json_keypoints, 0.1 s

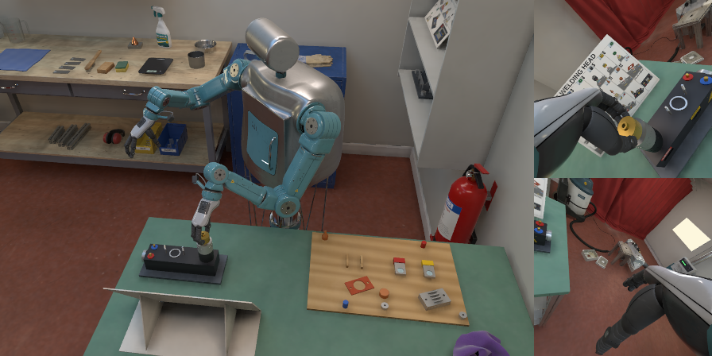R 472 -315 249, 0 0 -100, 100 0 0, 96, tips 15 -12 123, 21 106 124, 4 106 125. L 474 174 181, 0 0 -100, -82 -57 0, 32, tips 15 -24 124, 24 -71 125, 6 -70 125. Base. Camera 866 1157 1283, -43 -64 -64, -83 56 -1
{"right": {"points": [471.6, -314.9, 369.2, 413.6, -314.9, 249.2, 529.6, -314.9, 249.2], "thumb": [15.0, -12.0, 123.1], "index": [21.2, 105.6, 124.3], "middle": [4.0, 106.3, 125.3]}, "left": {"points": [474.2, 173.8, 301.4, 452.8, 159.2, 181.4, 495.4, 188.7, 181.4], "thumb": [14.5, -23.7, 124.2], "index": [24.0, -70.8, 125.2], "middle": [6.3, -70.2, 124.8]}, "base": [0.0, 0.0, 0.000]}

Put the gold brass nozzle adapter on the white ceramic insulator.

{"right": {"points": [471.7, -314.8, 369.2, 413.7, -314.9, 249.2, 529.7, -314.8, 249.2]}, "left": {"points": [474.3, 174.4, 300.8, 458.3, 164.7, 180.8, 489.9, 184.5, 180.8], "thumb": [16.8, -43.2, 118.8], "index": [22.6, -59.5, 122.5], "middle": [5.7, -62.4, 122.4]}}
